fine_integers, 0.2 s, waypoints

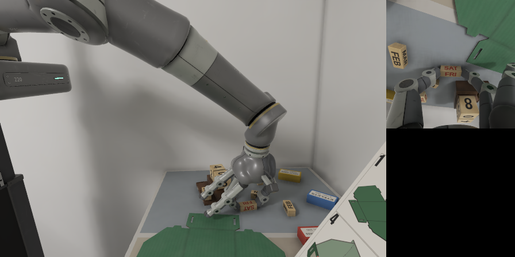R 664 100 27, -8 25 -97, -97 -25 2, 45, tips 0 -35 176, 30 123 158, 0 33 180, -30 126 155. Base. Camera 582 -465 392, -11 96 -24, 99 10 -6
66396,10026,2664,-23472,18304,3282,4456,0,-3481,17584,3034,12342,15816,0,3305,17961,-3034,12621,15527,0,0,0

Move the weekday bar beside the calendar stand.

66410,10021,2649,-23504,18321,3159,2996,0,-3381,17584,3034,12666,15490,0,2805,17861,-3034,12626,15521,11,0,1
